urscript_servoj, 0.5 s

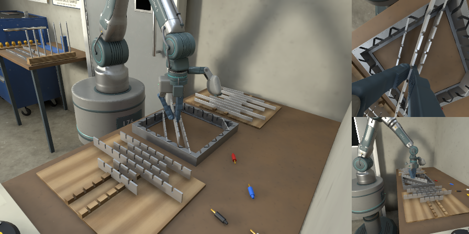R joints 4 19 122 1 39 36, 467 -31 879, 0 1 -100, 65 76 1, 3. Torso joints 96. Base. Camera 954 -575 1273, -59 66 -47, 72 69 6
servoj([0.0758, 0.3250, 2.1328, 0.0169, 0.6791, 0.6204])
rq_move(246)
set_torso([0.096])
set_base([0.000, 0.000, 0.0000])

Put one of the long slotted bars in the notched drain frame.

servoj([0.0787, 0.3259, 2.1314, 0.0164, 0.6795, 0.6167])
rq_move(255)
set_base([0.000, 0.000, 0.0001])
